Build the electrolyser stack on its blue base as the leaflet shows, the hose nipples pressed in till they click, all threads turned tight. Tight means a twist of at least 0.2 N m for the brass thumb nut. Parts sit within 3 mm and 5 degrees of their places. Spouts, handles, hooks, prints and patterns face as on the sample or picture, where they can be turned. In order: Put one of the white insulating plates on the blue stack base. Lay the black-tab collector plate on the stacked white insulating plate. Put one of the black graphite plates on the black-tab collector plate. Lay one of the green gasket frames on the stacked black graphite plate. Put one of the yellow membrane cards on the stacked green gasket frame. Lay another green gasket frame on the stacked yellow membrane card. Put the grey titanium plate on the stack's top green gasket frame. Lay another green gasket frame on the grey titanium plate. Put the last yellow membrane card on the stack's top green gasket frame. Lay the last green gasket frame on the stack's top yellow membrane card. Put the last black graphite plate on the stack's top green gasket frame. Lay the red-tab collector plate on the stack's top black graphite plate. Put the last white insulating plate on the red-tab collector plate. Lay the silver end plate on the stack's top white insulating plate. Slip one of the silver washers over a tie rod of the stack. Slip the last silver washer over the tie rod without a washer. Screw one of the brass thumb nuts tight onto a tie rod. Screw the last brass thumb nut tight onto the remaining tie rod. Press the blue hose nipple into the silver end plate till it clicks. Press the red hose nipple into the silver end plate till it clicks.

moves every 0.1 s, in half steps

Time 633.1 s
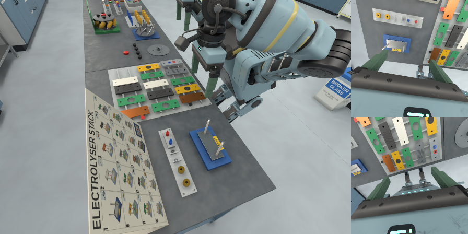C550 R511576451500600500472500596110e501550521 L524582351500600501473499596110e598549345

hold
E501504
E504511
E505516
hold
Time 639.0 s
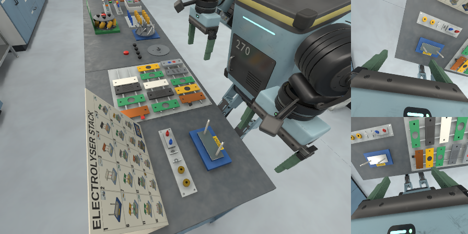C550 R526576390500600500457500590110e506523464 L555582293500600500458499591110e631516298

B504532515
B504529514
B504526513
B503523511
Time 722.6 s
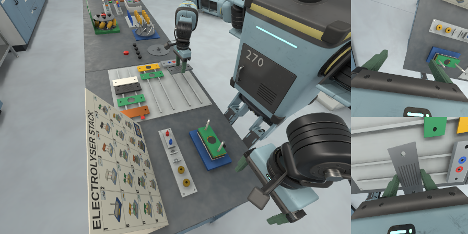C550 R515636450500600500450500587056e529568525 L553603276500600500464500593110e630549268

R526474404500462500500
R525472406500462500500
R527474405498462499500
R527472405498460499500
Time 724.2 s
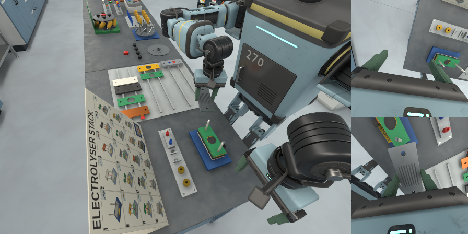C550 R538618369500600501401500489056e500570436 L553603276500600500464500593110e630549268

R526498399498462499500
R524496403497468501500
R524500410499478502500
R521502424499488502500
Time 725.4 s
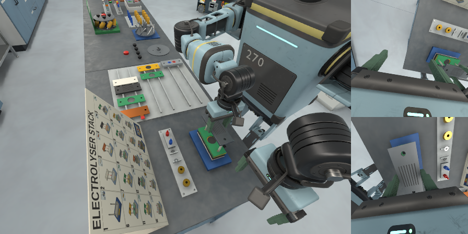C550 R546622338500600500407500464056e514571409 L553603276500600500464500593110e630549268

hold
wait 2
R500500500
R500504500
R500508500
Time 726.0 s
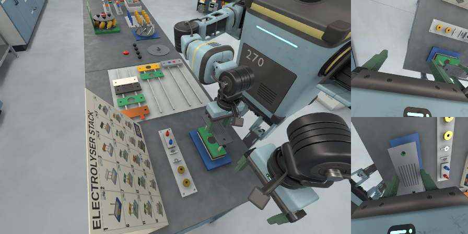C550 R546623338500600500407500464056e514571409 L553603276500600500464500593110e630549268

R500510500
R500506500
R500502500
hold
hold
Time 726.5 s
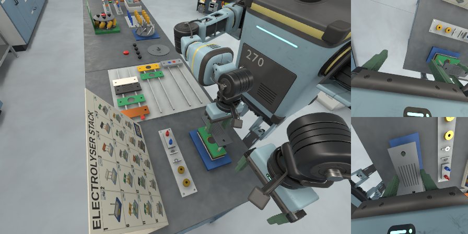C550 R546624338500600500407500464056e515572409 L553603276500600500464500593110e630549268

R502518501
R502538501
R500556500e502524501
R498560499e504524500
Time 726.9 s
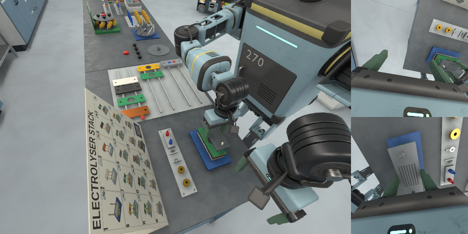C550 R546633338500600500407500464056e515576409 L553603276500600500464500593110e630549268

R500554500
R500538500
R502522501
R500510500500500500510
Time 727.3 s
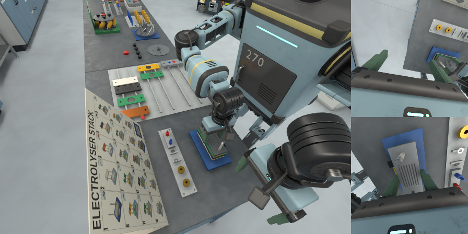C550 R546641338500600500407500464056e516580409 L553603276500600500464500593110e630549268

R500502500
hold
hold
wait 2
R500482500
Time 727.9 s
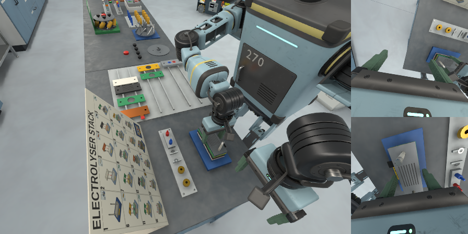C550 R546641338500600500407500464066e516580409 L553603276500600500464500593110e630549268

R500462500
R500434500
R494416506
R468420523500504500500
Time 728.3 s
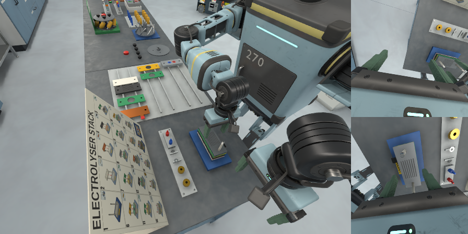C550 R545628339500600500407500464066e514574410 L553603276500600500464500593110e630549268

R441442542500508500500e461464547
R425470554500520500500
R424490555500530500500
R428504553501536498500
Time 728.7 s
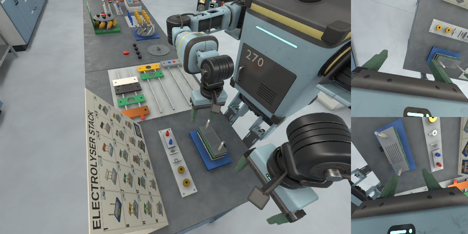C550 R531621349500600499403500477066e506570422 L553603276500600500464500593110e630549268

R432510549501538498500
R435516548500538500500
R435518548502538501500
R432520549502540501500e484504555
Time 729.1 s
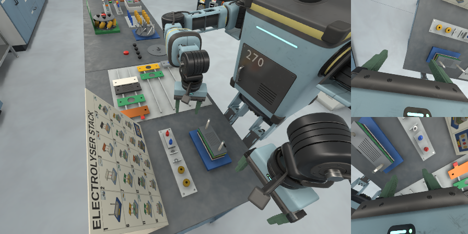C550 R517623359500600500400500505066e501572435 L553603276500600500464500593110e630549268

R433520547500540500500e486504556
R435522548500538500500e489508554
R436524546500538500500e491512551
R436524546500538500500e492510549
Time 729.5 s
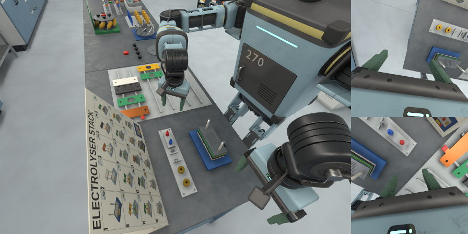C550 R503628369500600500406500534066e498574446 L553603276500600500464500593110e630549268

R436524546500538500500e496510546
R433522547500538500500e497508545
R433522547500540500500
R437528549500540500500
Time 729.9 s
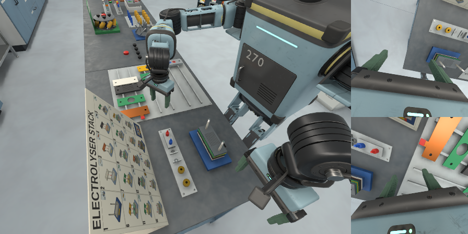C550 R489633379500600500420500559066e498576456 L553603276500600500464500593110e630549268

R436522546500538500500
R436524546500538500500
R436526546500538500500
R436524546500538500500
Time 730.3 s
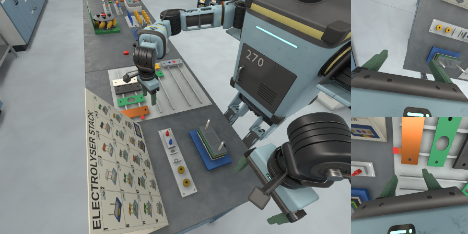C550 R475639389501600500440500580066e498578463 L553603276500600500464500593110e630549268

R435524548500538500500
R432524549499534502500e502500517
R432524549501526503500
R445520540502516501500
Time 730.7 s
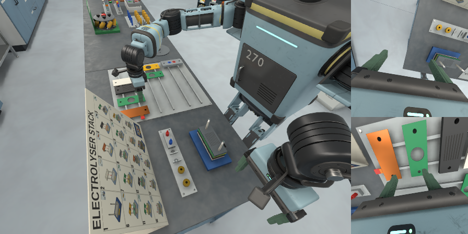C550 R461644400500600500461500592066e499579466 L553603276500600500464500593110e630549268

R462516529500506500500
R480506514
hold
hold
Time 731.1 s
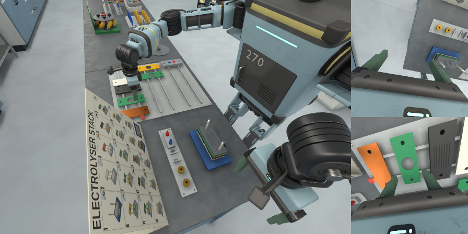C550 R456646403500600500464500593066e499580467 L553603276500600500464500593110e630549268

hold
hold
R490510497
R481520493
R480532491
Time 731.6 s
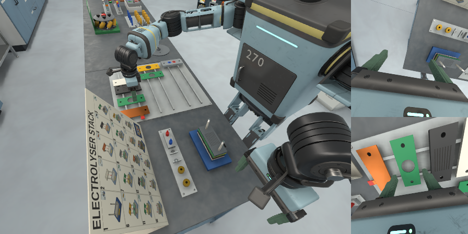C550 R454648403500600500464500593066e499581464 L553603276500600500464500593110e630549268

R482538492
R489534496
R496524500
R500512500
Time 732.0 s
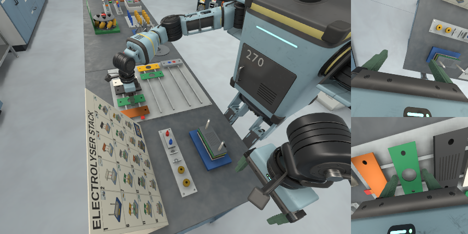C550 R451655402500600500464500593066e499584460 L553603276500600500464500593110e630549268

hold
hold
hold
R500500500500500500487
hold
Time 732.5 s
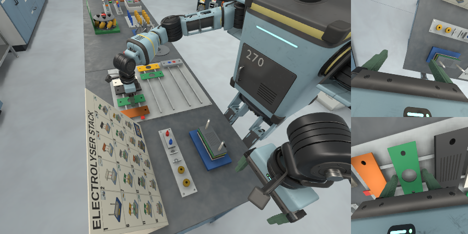C550 R452655402500600500464500593062e500584460 L553603276500600500464500593110e630549268

hold
hold
R500492500
R500482500
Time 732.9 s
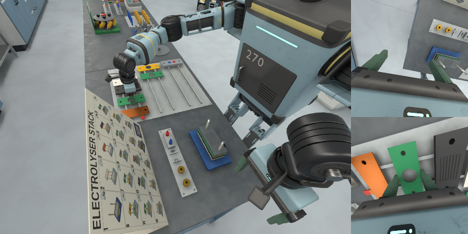C550 R452654402500600500464500593055e500584460 L553603276500600500464500593110e630549268

R502462497
R508440493500498500500
R527432481500490500500e493466512
R550440466500478500500e493470508
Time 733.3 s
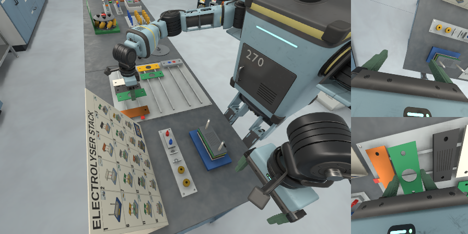C550 R455642399500600500459500591055e498579463 L553603276500600500464500593110e630549268

R565454457501470498500e496480500
R568464454501464498500e497486494
R568468454500462500500
R568470454500462500500
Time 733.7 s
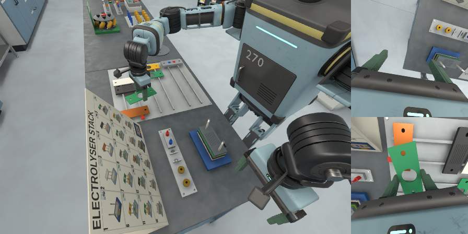C550 R470634389500600500436500577055e498576462 L553603276500600500464500593110e630549268

R568472454500464500500
R567470453500464500500
R567470453500464500500
R566470455501464498500
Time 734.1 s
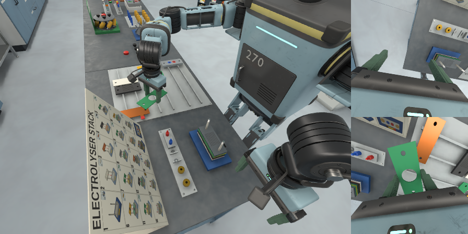C550 R484628380500600500418500557055e497574457 L553603276500600500464500593110e630549268

R567472456501462498500e501484463
R567472456500462500500e502482462
R568474454500464500500e504486458
R569478452500464500500e507490453
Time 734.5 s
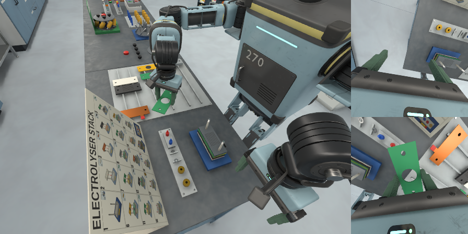C550 R499622370500600500406500533055e498571448 L553603276500600500464500593110e630549268

R569480452500464500500
R569482452500464500500
R569488452501462498500
R571490453500462500500
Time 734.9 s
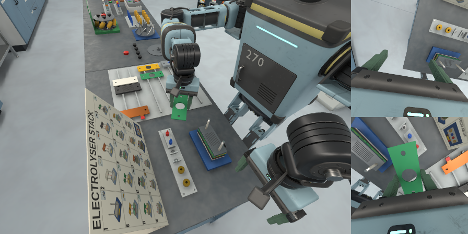C550 R514619360500600500400500505055e500569437 L553603276500600500464500593110e630549268

R571494453500464500500
R572496452500464500500
R570500451498464499500e524494440
R573500450498464499500
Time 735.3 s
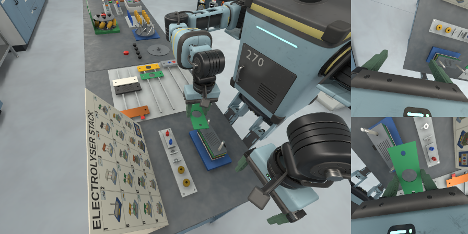C550 R529619350500600500402500478055e505569424 L553603276500600500464500593110e630549268

R571500453500468500500
R567500456500478500500
R557502461500488500500
R542506471
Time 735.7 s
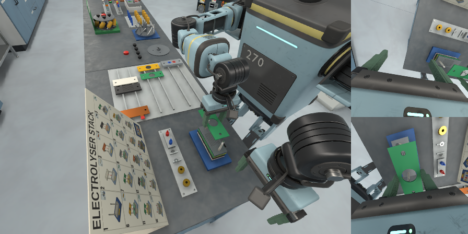C550 R543619341500600500407500464055e511569412 L553603276500600500464500593110e630549268

R527512481
R516516488
R508516493
R504514498
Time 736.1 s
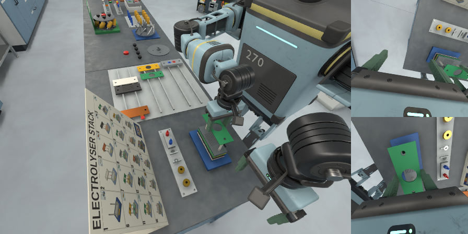C550 R546622338500600500407500464055e514570409 L553603276500600500464500593110e630549268

R503510499
R500506500
hold
hold
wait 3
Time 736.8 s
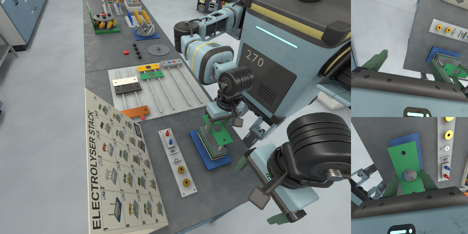C550 R546623338500600500407500464055e514571409 L553603276500600500464500593110e630549268

R499504502
R499510502500498500500
R499512502
R500508500
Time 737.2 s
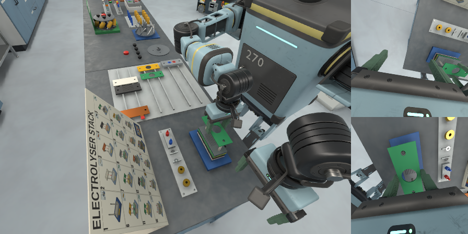C550 R546625339500600500407500464055e514572409 L553603276500600500464500593110e630549268

R500504500
hold
hold
hold
R500514500
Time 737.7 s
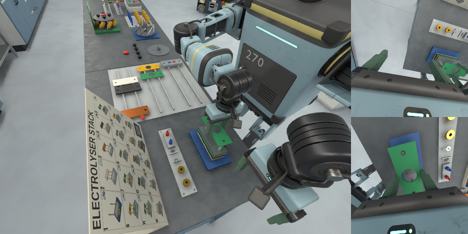C550 R546625339500600500407500464055e514573409 L553603276500600500464500593110e630549268

R500530500
R500546500
R498552499e504520500
R500546500
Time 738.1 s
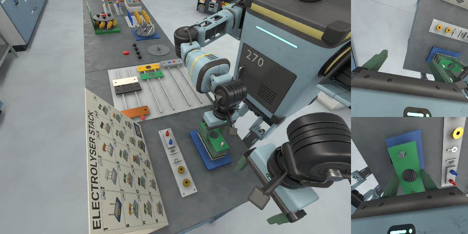C550 R546635339500600500407500464055e515577409 L553603276500600500464500593110e630549268

R500534500
R500520500
R500508500500500500510
R500502500
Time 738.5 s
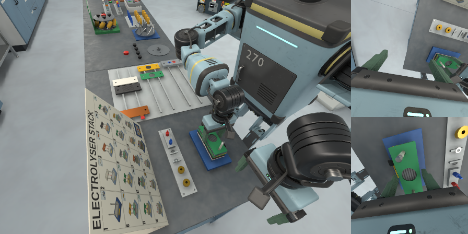C550 R546639338500600500407500464066e515579409 L553603276500600500464500593110e630549268

hold
hold
hold
hold
R500484500
